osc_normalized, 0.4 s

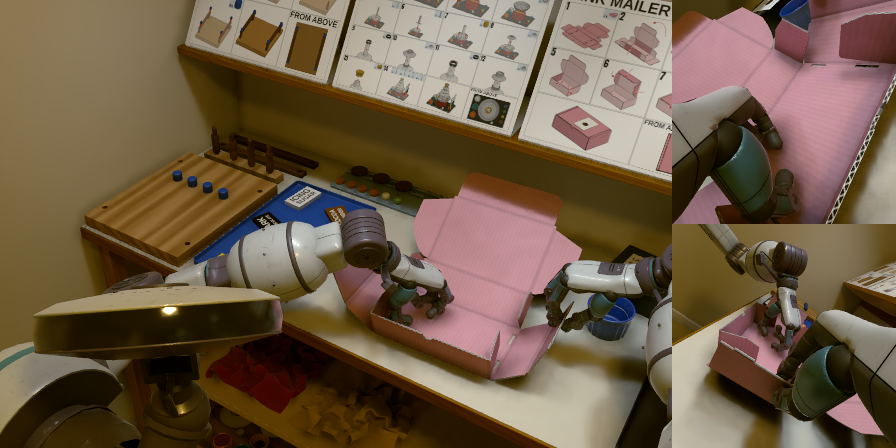R 860 -260 927, -1 32 -95, -6 94 32, 1, tips 21 45 153, 30 67 154, 5 66 155. L 823 4 825, 0 0 -100, -84 54 0, 17, tips 24 -32 133, 25 -85 136, 9 -54 92. Base. Camera -223 -468 1852, 69 44 -57, 54 -84 0

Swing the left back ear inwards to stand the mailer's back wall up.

[-0.028, -0.054, 0.164, -0.006, 0.003, -0.039, 0.84, -0.001, -0.039, 0.002, 0.000, 0.037, 0.001, -0.001, 0.039, 0.002, 0.030, -0.030, 0.001, -0.008, 0.003, -0.359, 0.72, 0.000, 0.000, 0.000, 0.003, 0.006, -0.003, 0.000, 0.000, 0.000, 0.000, 0.000, 0.000]
